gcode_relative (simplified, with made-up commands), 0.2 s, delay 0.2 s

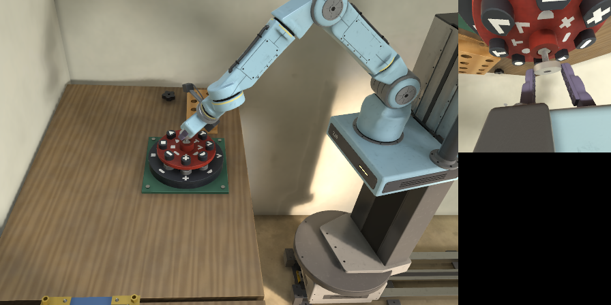R 685 -60 132, 37 -42 -83, 75 66 0, 39. Camera 926 880 880, -28 -71 -65, -95 30 7

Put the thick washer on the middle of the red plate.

G91 G1 X-0.1 Y-0.2 Z-9.0 A0.0 B0.0 C0.0 S29.6
